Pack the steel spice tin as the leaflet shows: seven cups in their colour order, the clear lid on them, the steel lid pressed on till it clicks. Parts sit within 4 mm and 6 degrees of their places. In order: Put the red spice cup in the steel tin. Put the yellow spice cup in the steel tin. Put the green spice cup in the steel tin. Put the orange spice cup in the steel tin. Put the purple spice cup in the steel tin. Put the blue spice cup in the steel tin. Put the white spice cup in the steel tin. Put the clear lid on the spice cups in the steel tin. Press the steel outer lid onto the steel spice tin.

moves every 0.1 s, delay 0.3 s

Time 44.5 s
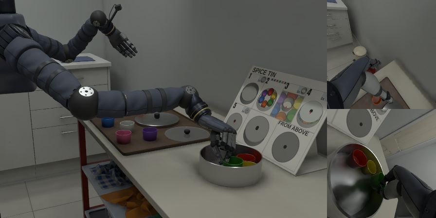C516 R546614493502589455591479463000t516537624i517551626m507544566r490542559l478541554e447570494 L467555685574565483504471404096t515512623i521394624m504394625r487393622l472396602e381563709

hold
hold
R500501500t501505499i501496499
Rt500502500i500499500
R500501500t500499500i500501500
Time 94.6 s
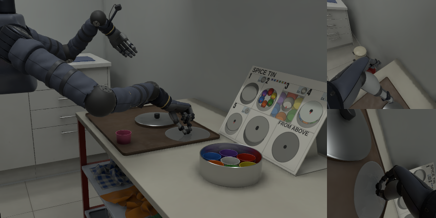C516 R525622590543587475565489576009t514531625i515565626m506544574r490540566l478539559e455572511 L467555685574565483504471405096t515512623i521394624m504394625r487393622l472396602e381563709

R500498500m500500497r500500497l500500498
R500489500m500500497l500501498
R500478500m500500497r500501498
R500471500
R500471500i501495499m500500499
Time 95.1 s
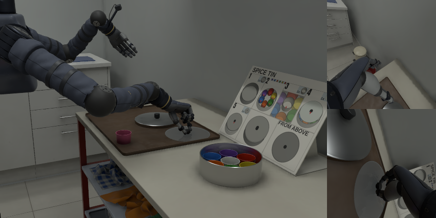C516 R525622590543587475565489576008t514531625i515565625m506544570r490540562l479539556e455572511 L467555685574565483504471405096t515512623i521394624m504394625r487393622l472396602e381563709

R500481501t500507498i501493498
Rt500508498m500500499r499501499l500500499
Rt500509497i501492498m500500498r499501498l500501498
Rt501510497i501491498m500500497
Rt501511497i501490498r500501498l500501498
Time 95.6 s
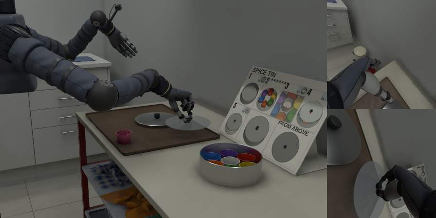C516 R525609590543587475565489576008t515531625i515565625m506544567r490541560l479540554e457567510 L467555685574565483504471405096t515512623i521394624m504394625r487393622l472396602e381563709

Rt501510497m500501498r500501498
R500499498i502489497r500501498
R502494491500502500500m500501499l500500499
R506487482500504500500
R510483470500507501500
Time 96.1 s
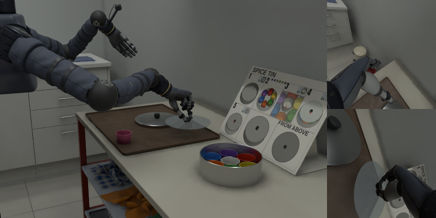C516 R525609590543587475565489576008t515532624i515565626m506545564r490542557l478542552e457567509 L467555685574565483504471405096t515512623i521394624m504394625r487393622l472396602e381563709

R513482461500509501500e497485479
R515485454500510500500
R516490451500510500500
R517495449500510500500
R517497449499510500500
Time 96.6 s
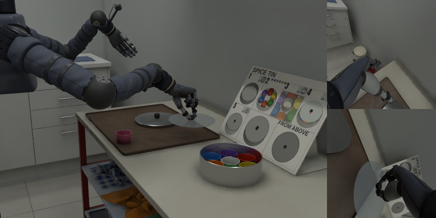C516 R530602575540587471573490568008t515532624i516564625m506545563r490543556l478542551e455561500 L467555685574565483503471405096t515512623i521394624m504394625r487393622l472396602e381563709

R517499449499509500500
R517499449500509500500e492490483
R517499449500510500500
R517499449499510500500
R516500449499509500500
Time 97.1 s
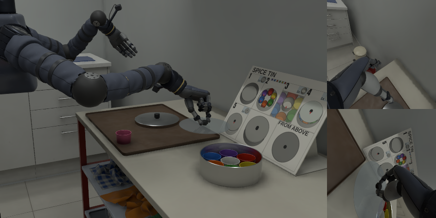C516 R539600547533587463584490553008t515532624i516564625m506545563r490543556l478542551e450557489 L467555685574565483503471405096t515512623i521394624m504394625r487393622l472396602e381563709

R517500450500508500500
R516503453500508500500
R514506458500509500500
R510508468499508500500
R507508479499506500500
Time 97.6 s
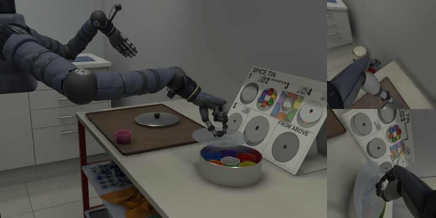C516 R547600521527587458592491539008t515532624i516564625m506545563r490543556l478542551e447555485 L467555685574565483504471405096t515512623i521394624m504394625r487393622l472396602e381563709

R503505490
hold
hold
hold
R500500500
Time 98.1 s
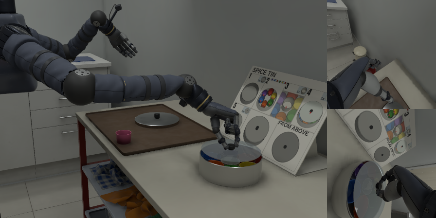C516 R552604505521587455596492528008t515532624i516564625m506545563r490543556l478542551e447556485 L467555685574565483504471404096t515512623i521394624m504394625r487393622l472396602e381563709

hold
hold
hold
R500505500501500499500
R500511500501500498500
R500513500
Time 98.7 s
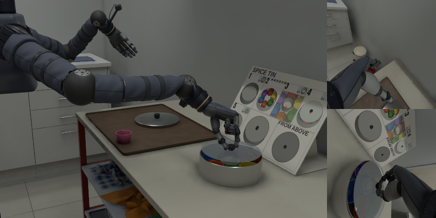C516 R552604505521587455596491528008t515532624i516564625m506545563r490543556l478542551e447556485 L467555685574565483504471404096t515512623i521394624m504394625r487393622l472396602e381563709

R500512500500500499500e501501501
R500512500
R500510500
R499507501
hold
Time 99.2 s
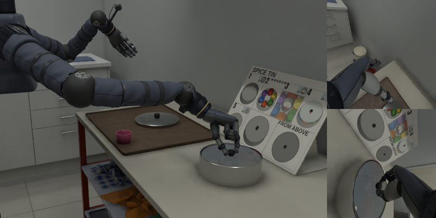C516 R552610505523587455595489528008t515532624i516564625m506545563r490543556l478542551e447557485 L467555685574565483504471404096t515512623i521394624m504394625r487393622l472396602e381563709

hold
Rt500508498i500492498
R500501500t500503499i500497499
Rt500499500i500501500
Rt501498500i501502500
Rt501497500i501503500
R500499500t500495500i500504500
R500490500t501486500i500509500m500499505r500499502l501498502
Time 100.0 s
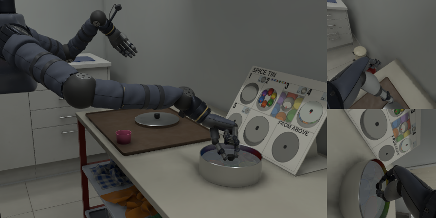C516 R552612506523587456595489528010t514530624i515566625m506545563r490543556l478542551e447558486 L467555685574565483504471405096t515512623i521394624m504394625r487393622l472396602e381563709

R499479503t501486500i499507500m500500506r500498506l501497503
R493474514500497500500t501493500m500500506r500499504l500499504
R486475527500494500500t500499500m500500506r500499503l500499503
R481485538500492500500m500499505r500500502
R479496545500491500500l501500502
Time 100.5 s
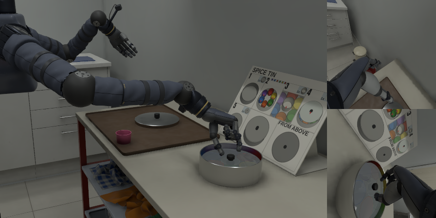C516 R551605508524587456595489530028t515517624i515575625m506545569r490541561l478539554e446556484 L467555685574565483504471404096t515512623i521394624m504394625r487393622l472396602e381563709

R478501548501490500500r500500502l501500502
R477502548501490500500m500500501r500500502e503502504
R477502548501490501500r500500502l500500502
R477501548500490501500r500500502
R477501547500490500500l500500502
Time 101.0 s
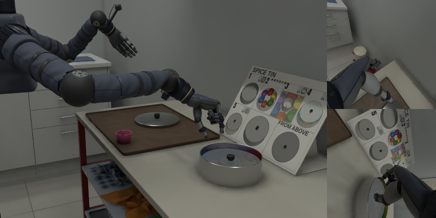C516 R541602530531587461589488544027t515518624i515575625m506544574r490541563l479539557e446556483 L467555685574565483504471405096t515512623i521394624m504394625r487393622l472396602e381563709

R477502547501490500500
R477502547501490500500r500499501
R477502548501490500500e509507517
R478502548500490500500e510506519
R478501547500490500500
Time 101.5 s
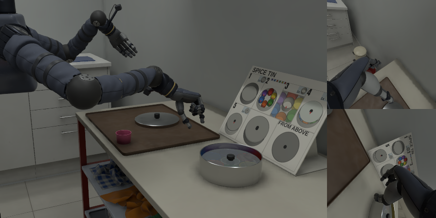C516 R529602556537587468579488560027t515518624i515575625m506544574r490541565l478539559e448559488 L467555685574565483504471404096t515512623i521394624m504394625r487393622l472396602e381563709

R477501547501490500500
R477501547501491500500
R477501547500491500500
R477501548500490500500e509507528
R478501547501490500500e509504529
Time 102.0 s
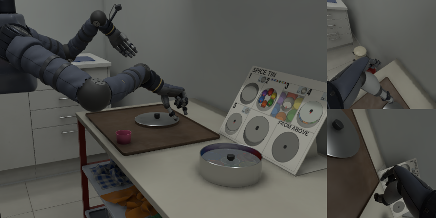C516 R516603583543587476567487573027t515518624i515575625m506544574r490540566l478539560e453564499 L467555685574565483504471404096t515512623i521394624m504394625r487393622l472396602e381563709

R478501547501490500500
R477503547501490500500
R478505546501491500500
R480508543500491500500
R482511538500491500500
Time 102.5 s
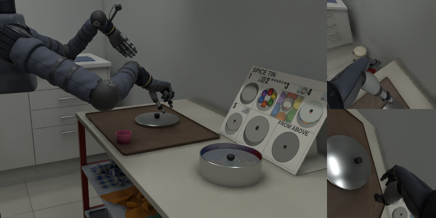C516 R503604612547587486550487585027t515518624i515575625m506544574r490540566l478539560e458569518 L467555685574565483504471404096t515512623i521394624m504394625r487393622l472396602e381563709

R487513527501493500500
R491512517501494500500
R496507507
hold
hold
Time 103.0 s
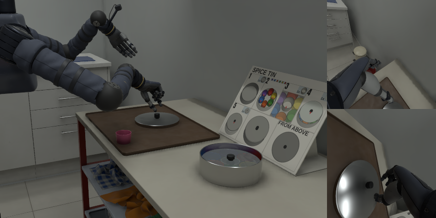C516 R495610630548587493538486592027t515518624i515575625m506544574r490540566l478539560e458574531 L467555685574565483504471405096t515512623i521394624m504394625r487393622l472396602e381563709

R500500500
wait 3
R500508500t500505500i500495500e500500499
R500515500
R500517499t500505500i500495500
R499515500t500504500i500495500
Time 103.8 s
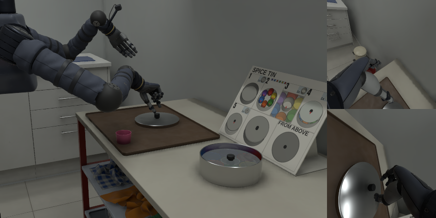C516 R494611631548587494537486592027t515518624i515575625m506544574r490540566l478539560e457574531 L467555685574565483504471405096t515512623i521394624m504394625r487393622l472396602e381563709

R499509500t500504500i500495500
Rt500504500i500495500
Rt500504500i500495500
Rt500504500i500495500
Rt500505500i500494500
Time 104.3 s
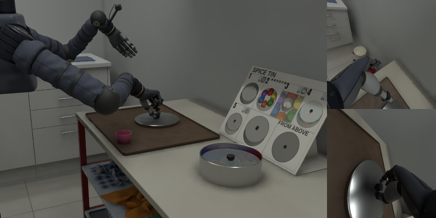C516 R494618631548587494537486592015t515525624i515567626m506544574r490540566l478539560e456577531 L467555685574565483504471405096t515512623i521394624m504394625r487393622l472396602e381563709

Rt500506498i501492498
Rt502522492i504478491m500500497r500501498l501501498
Rt504535484i507465482r500500497
Rt505540481i508463479m500500497r500500497l501500497
Rt505540481i508462479m500500497r500500497l500500497
Rm500500497r500500497
R500498500m500500497r500500497l500500498
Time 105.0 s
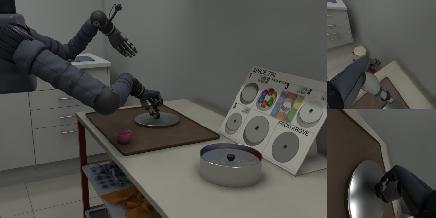C516 R494618631548587494537486592008t515530624i516561625m506544572r490540564l479540558e456577531 L467555685574565483504471405096t515512623i521394624m504394625r487393622l472396602e381563709

R500489500m500500497r500500497l501501498
R500478500
R500471500m500500497r500501497l500501498
R499470500
R499481500m500500497l500500498
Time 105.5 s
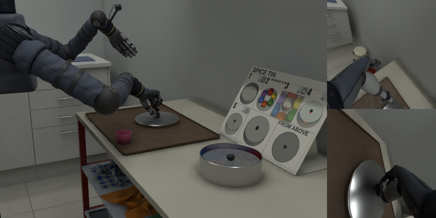C516 R494617631548587494537486592008t515530624i515561625m507544568r490540560l479540554e456576531 L467555685574565483504471405096t515512623i521394624m504394625r487393622l472396602e381563709

R500493500
Rm500501498r499501499l500501499
hold
hold
R503494493500502500500r500502499
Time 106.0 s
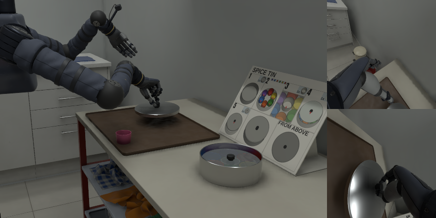C516 R494606631548587494537486592008t515530624i515561625m507544564r490541557l479541552e459572531 L467555685574565483504471405096t515512623i521394624m504394625r487393622l472396602e381563709

R507488484500504500500
R512484474500506501500e503490481
R516484466500508501500e503488476
R519485460500509500500e500489472
R520489457500510500500e497492470
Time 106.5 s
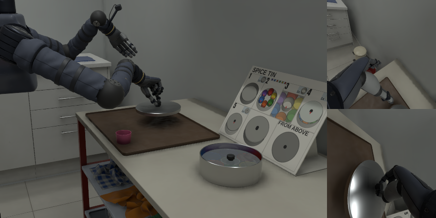C516 R496603627548587493539486591008t515530624i515561625m507545563r490543556l478542551e459571529 L467555685574565483504470405096t515512623i521394624m504394625r487393622l472396602e381563709

R521494455500510500500e495493469
R522497455500509500500e494492469
R522499454499509501500
R522499455499509501500
R521499455500509500500
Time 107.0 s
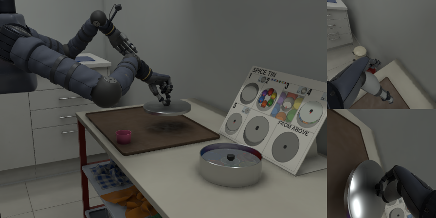C516 R507597603545588484556486582008t515530624i515561625m507545563r490543556l478542551e458565510 L467555685574565483503470405096t515512623i521394624m504394625r487393622l472396602e381563709

R521499455500510500500
R522499454499510500500
R522499454499509500500
R521499455500509500500e491489479
R521499455500510500500
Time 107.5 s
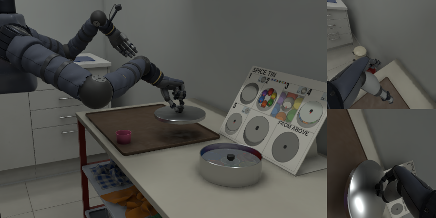C516 R519597577541588476570487571008t515530624i515561625m507545563r490543556l478542551e453561496 L467555685574565483503471405096t515512623i521394624m504394625r487393622l472396602e381563709

R522498455500510500500
R522499455500509500500
R522499455500509500500
R521499455499509500500
R521499455499509500500
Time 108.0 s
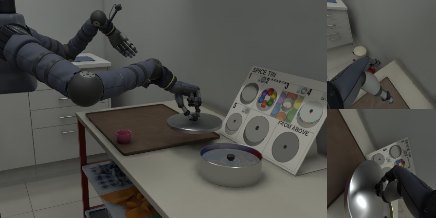C516 R531597552535588469581487557008t515530624i515561625m507545563r490543556l478542551e448557486 L467555685574565483504471405096t515512623i521394624m504394625r487393622l472396602e381563709

R522499454500509500500
R521500455500509500500e498493495
R521501455500508500500
R520503458500508500500
R517505464500508500500
